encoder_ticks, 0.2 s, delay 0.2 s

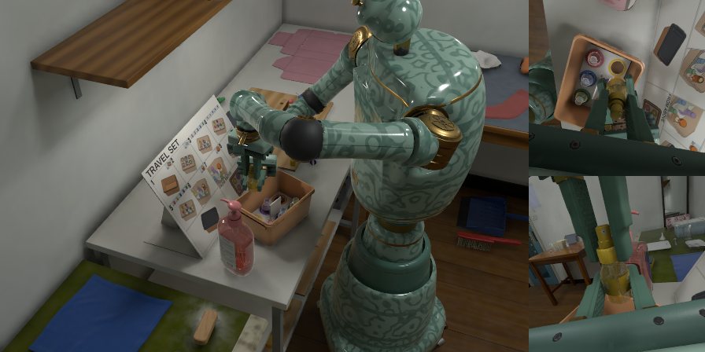R joints 31 30 -50 102 127 -30 106, 453 29 945, 27 96 1, 96 -27 0, 30. L joints 113 13 -110 96 -101 88 -76, 452 22 987, -1 1 -100, 78 -62 -2, 22. Torso joints 320. Base. Camera 559 1159 1898, -10 -77 -63, -99 14 -2
2395,2390,1480,3211,3491,1710,3252,30,3334,2198,801,3139,897,3047,1179,22,320,0,0,2048

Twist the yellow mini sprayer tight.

2396,2389,1480,3208,3495,1704,3253,20,3353,2191,781,3140,924,3023,662,13,320,0,0,2048
